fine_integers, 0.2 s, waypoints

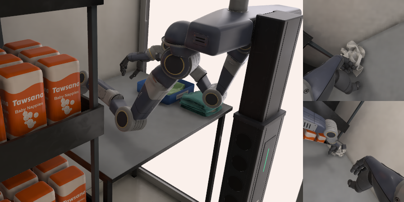R 544 9 969, 29 24 -93, 71 59 37, 23, tips 15 28 124, 21 66 126, 4 66 126, -12 66 122, -28 68 110. L 660 290 818, 11 5 -99, -89 -43 -12, 39, tips 15 -19 124, 21 -73 125, 4 -73 125, -13 -74 121, -27 -75 110. Base. Camera -556 1014 1560, 61 -66 -44, -71 -70 6
54395,905,96865,12440,26554,5109,2281,1473,2789,12434,2112,6578,12559,395,6562,12567,-1247,6605,12171,-2797,6762,10957,65950,29040,81794,-25749,16129,-1070,3893,1463,-1924,12403,2110,-7339,12520,400,-7296,12524,-1259,-7393,12147,-2740,-7516,10954,0,0,0

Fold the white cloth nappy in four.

54459,867,96836,12489,26556,5087,2253,1500,2879,12422,2084,6504,12553,390,6470,12563,-1242,6514,12165,-2794,6680,10956,66125,29109,81186,-25649,16293,-1024,3142,1540,-2671,12301,2110,-6972,12470,400,-7146,12524,-1259,-6793,12147,-2740,-7016,10954,-31,45,5
